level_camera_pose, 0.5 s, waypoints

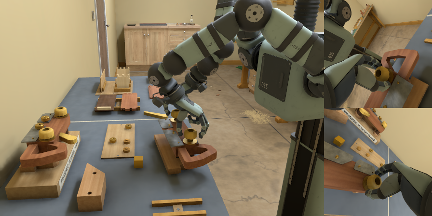R 53 380 908, 0 100 1, -96 0 27, 49, tips 13 9 105, 20 70 106, 6 70 106, -9 34 55. L 88 382 752, -1 100 0, -100 -1 9, 48, tips 13 -9 104, 20 -69 105, 5 -69 105, -9 -34 55. Base. Camera 1357, 0 37 93, 100 0 0
R513595477500600501404500527049t500500500i500500500m500500500r500500500 L522596438499600500400499509048t500500500i500500500m500500500r500500500 B500500500

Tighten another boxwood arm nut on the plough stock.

R513595477500600501412501452049i500501500r500500499 L523596438500600499422499437048r500500499
